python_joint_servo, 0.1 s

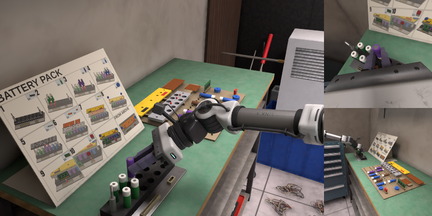R joints -87 95 104 107 146 46 -77, 795 363 84, 73 38 -57, 47 -89 0, 17. Torso joints 621. Base. Camera 503 918 557, 33 -83 -45, -93 -37 0
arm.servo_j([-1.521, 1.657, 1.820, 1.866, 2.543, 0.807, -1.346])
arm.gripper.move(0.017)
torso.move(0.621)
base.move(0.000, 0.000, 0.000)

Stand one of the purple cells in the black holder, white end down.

arm.servo_j([-1.521, 1.653, 1.821, 1.864, 2.548, 0.808, -1.346])
arm.gripper.move(0.009)
